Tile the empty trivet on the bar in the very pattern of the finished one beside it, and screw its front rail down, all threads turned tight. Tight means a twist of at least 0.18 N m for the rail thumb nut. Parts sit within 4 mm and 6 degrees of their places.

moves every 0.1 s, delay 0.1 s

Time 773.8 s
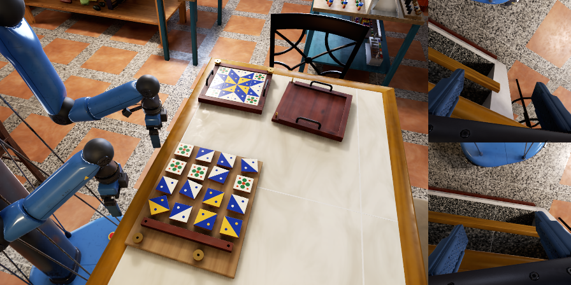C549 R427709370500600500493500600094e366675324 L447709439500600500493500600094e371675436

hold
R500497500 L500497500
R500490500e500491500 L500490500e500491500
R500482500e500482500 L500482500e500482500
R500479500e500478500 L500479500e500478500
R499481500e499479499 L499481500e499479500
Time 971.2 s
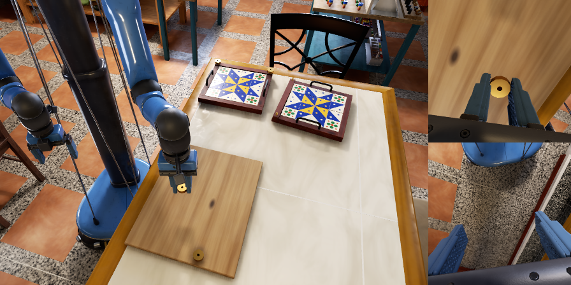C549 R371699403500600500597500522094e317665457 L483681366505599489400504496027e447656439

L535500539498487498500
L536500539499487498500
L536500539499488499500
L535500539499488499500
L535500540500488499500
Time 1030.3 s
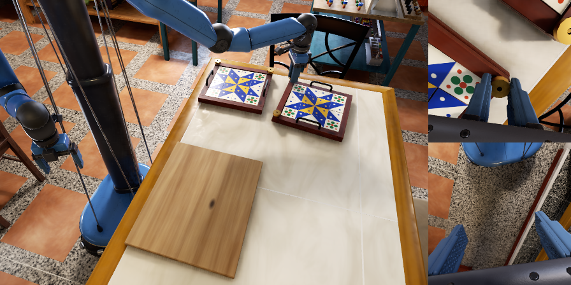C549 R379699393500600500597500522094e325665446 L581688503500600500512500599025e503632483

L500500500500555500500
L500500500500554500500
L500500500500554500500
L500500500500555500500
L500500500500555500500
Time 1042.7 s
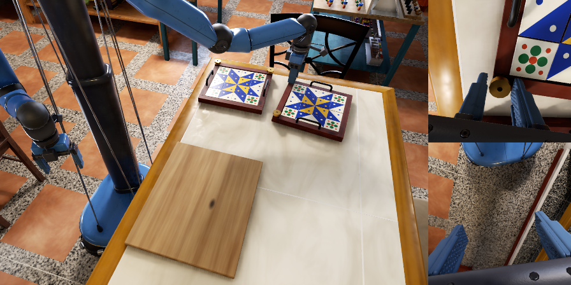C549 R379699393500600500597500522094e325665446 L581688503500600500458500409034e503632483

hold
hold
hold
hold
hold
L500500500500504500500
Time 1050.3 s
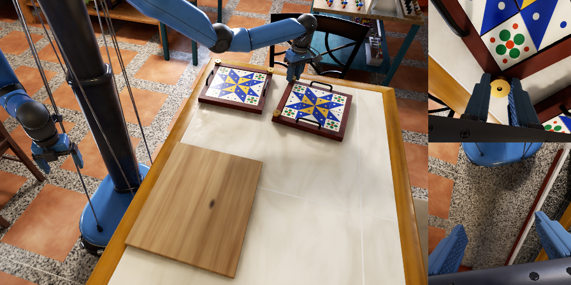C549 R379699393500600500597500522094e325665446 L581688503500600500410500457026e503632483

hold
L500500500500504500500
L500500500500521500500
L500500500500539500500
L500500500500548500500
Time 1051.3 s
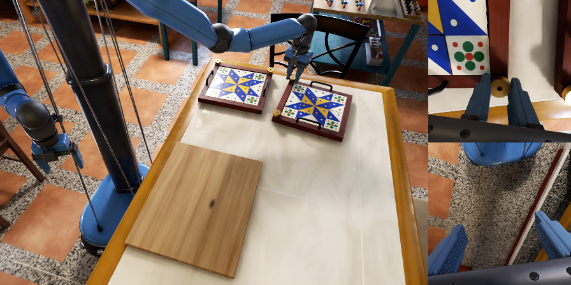C549 R379699393500600500597500522094e325665446 L581688503500600500430500571026e503632483

L500500500500549500500
L500500500500550500500
L500500500500550500500
L500500500500549500500
L500500500500549500500
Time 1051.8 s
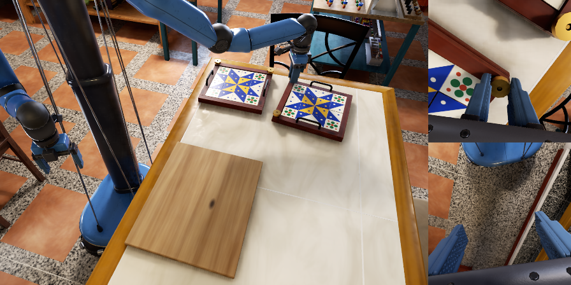C549 R379699393500600500597500522094e325665446 L581688503500600500515500599026e503632483

L500500500500549500500
L500500500500549500500
L500500500500548500500
L500500500500540500500
L500500500500531500500
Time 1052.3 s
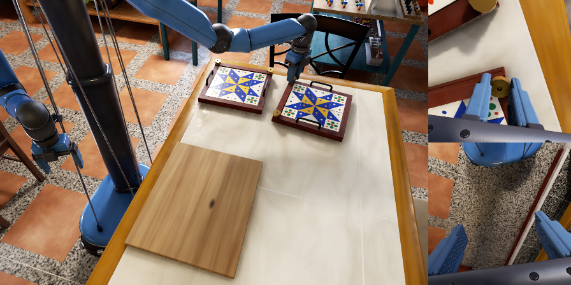C549 R379699393500600500597500522094e325665446 L581688503500600500586500552026e503633483

L500500500500527500500
L500500500500527500500
L500500500500527500500
L500500500500526500500
L500500500500526500500
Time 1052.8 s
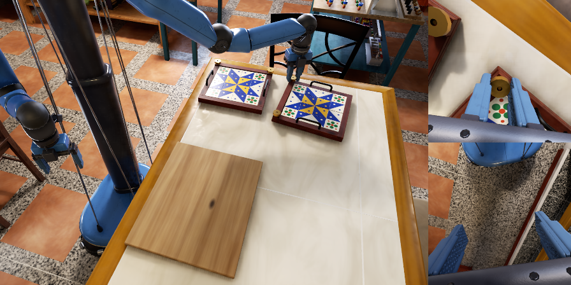C549 R379699393500600500597500522094e325665446 L581688503500600500600500509026e503633483

L500500500500525500500
L500500500500517500500
hold
hold
L500500500500501500511
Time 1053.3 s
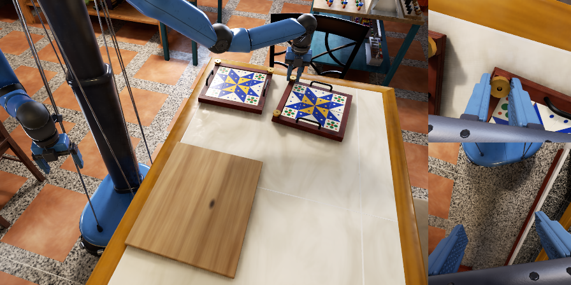C549 R379699393500600500597500522094e325665446 L581688503500600500598500481027e503633483

hold
hold
hold
L500498500
L500492500
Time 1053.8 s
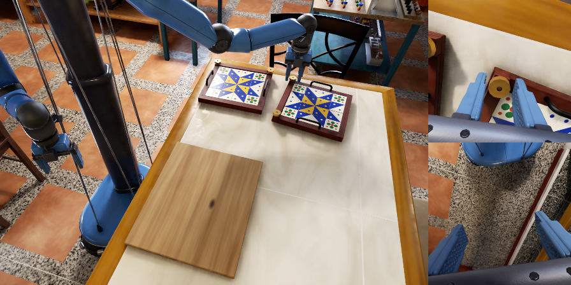C549 R379699393500600500597500522094e325665446 L581688503500600500598500480038e503633483

L499483501500500500522
L494474502
L487469504
L477469507501500496500
L468472509502500492500
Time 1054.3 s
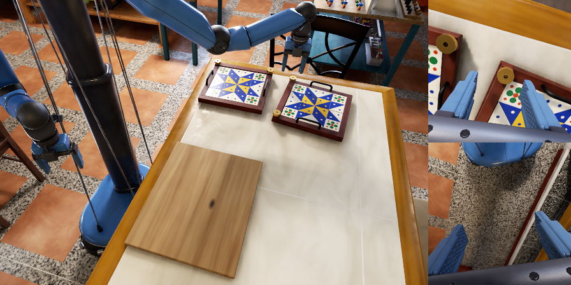C549 R379699393500600500597500522094e325665446 L576675504503600501598497480060e499637483

L462479511504500488500
L462485511505500486500
L469492508504500489500
L480497505503500494500
L491500503
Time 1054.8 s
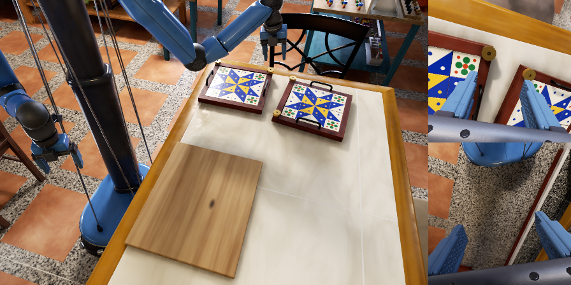C549 R379699393500600500597500522094e325665446 L558667509523597508596479479060e481652481

hold
hold
hold
hold
hold
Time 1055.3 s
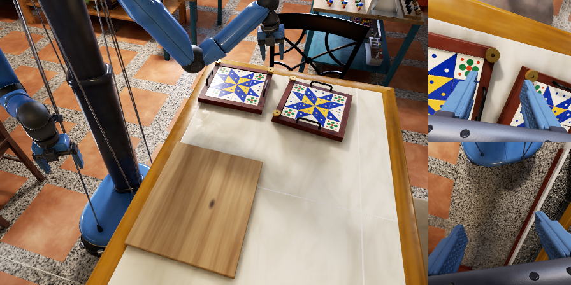C549 R379699393500600500597500522094e325665446 L558667509523597508596479479060e480652481

hold
hold
hold
hold
hold
hold
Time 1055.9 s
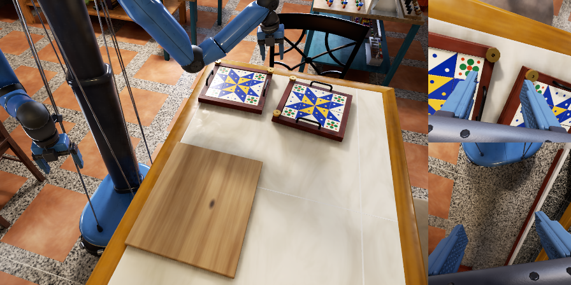C549 R379699393500600500597500522094e325665446 L558667509523597508596479479060e480652481

hold
hold
hold
hold
hold
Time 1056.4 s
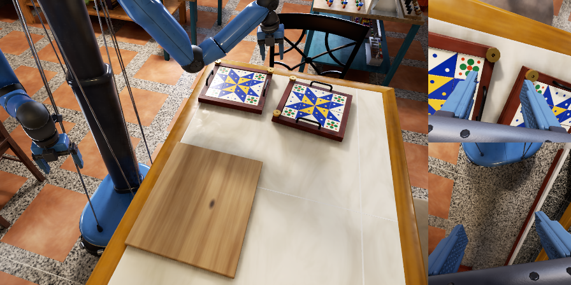C549 R379699393500600500597500522094e325665446 L558667509523597508596479479060e480652481

done
